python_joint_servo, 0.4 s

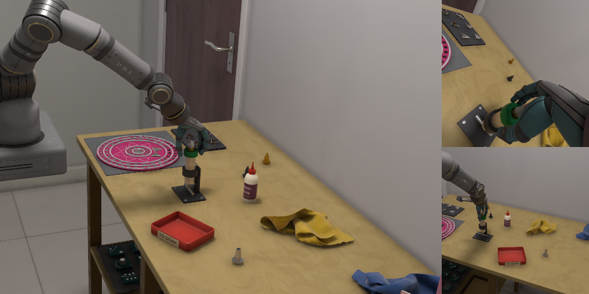R joints 78 39 55 111 -23 17 -24, 485 -179 929, -2 0 -100, 99 12 -2, 46, tips 13 10 104, 20 68 105, 5 68 105. Torso joints 578. Base. Camera -109 -1623 1618, 39 83 -39, 91 -40 7
arm.servo_j([1.358, 0.687, 0.953, 1.930, -0.405, 0.300, -0.425])
arm.gripper.move(0.046)
arm.move_thumb(0.013, 0.010, 0.104)
arm.move_index(0.020, 0.068, 0.105)
arm.move_middle(0.005, 0.068, 0.105)
torso.move(0.578)
base.move(0.000, 0.000, 0.000)

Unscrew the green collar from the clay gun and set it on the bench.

arm.servo_j([0.505, 0.377, 0.085, 2.045, -0.379, 0.088, 0.371])
arm.gripper.move(0.045)
arm.move_thumb(0.012, 0.009, 0.104)
